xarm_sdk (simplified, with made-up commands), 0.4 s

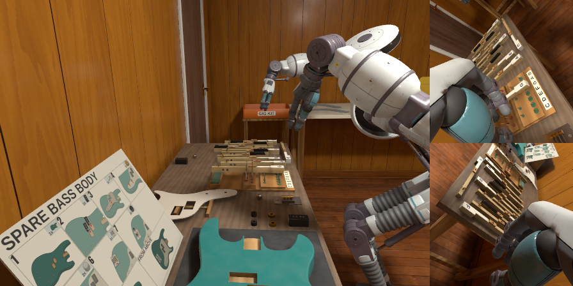R 690 -312 181, 28 3 -96, -10 99 0, 19, tips 21 38 153, 34 78 155, 9 78 154. L 382 499 264, 24 24 -94, -40 91 13, 20, tips 21 -38 153, 34 -78 154, 9 -78 155. Base. Camera 246 1495 490, 38 -88 -28, -92 -39 -4
right.set_servo_cartesian([689.9, -312.3, 180.9, -179.9, 16.4, -174.0])
right.set_gripper_position(138)
right.move_thumb(21.2, 38.0, 153.4)
right.move_index(34.0, 77.9, 154.6)
right.move_middle(8.7, 77.6, 154.2)
left.set_servo_cartesian([381.8, 498.8, 263.8, 171.9, 18.5, -158.9])
left.set_gripper_position(140)
left.move_thumb(21.3, -37.9, 153.5)
left.move_index(34.1, -77.5, 154.3)
left.move_middle(9.0, -78.2, 155.0)
base.move(0.0, 0.0, 0.0)

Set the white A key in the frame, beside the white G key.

right.set_servo_cartesian([689.9, -312.6, 180.8, -180.0, 16.4, -174.2])
right.set_gripper_position(139)
right.move_thumb(21.2, 38.3, 153.4)
right.move_index(34.1, 78.1, 154.6)
right.move_middle(8.7, 77.7, 154.2)
left.set_servo_cartesian([381.9, 498.5, 263.8, 171.9, 18.5, -159.0])
left.set_gripper_position(143)
left.move_thumb(21.3, -38.0, 153.5)
left.move_index(34.3, -77.3, 154.4)
left.move_middle(9.0, -78.2, 154.9)
base.move(-8.8, 71.2, 2.0)
